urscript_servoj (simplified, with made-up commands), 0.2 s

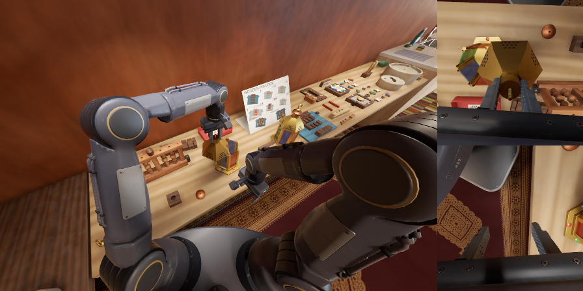R joints -61 25 -45 132 -3 36 76, 304 -126 165, 0 0 -100, 83 55 0, 68. L joints -25 42 5 74 -22 76 64, 506 14 274, -1 0 -100, -45 89 1, 31. Torso joints 578. Base. Head 0 50. Camera 49 0 769, 64 0 -77, 0 -100 0
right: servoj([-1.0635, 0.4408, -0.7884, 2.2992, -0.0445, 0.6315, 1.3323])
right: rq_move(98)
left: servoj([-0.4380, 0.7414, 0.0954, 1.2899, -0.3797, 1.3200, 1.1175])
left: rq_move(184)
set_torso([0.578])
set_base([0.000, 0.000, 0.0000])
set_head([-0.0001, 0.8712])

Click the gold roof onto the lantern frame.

right: servoj([-1.0626, 0.4406, -0.7878, 2.2992, -0.0439, 0.6319, 1.3316])
left: servoj([-0.4850, 0.9100, 0.0938, 1.0409, -0.3763, 1.3985, 1.1216])
left: rq_move(255)
set_base([0.000, 0.000, -0.0003])
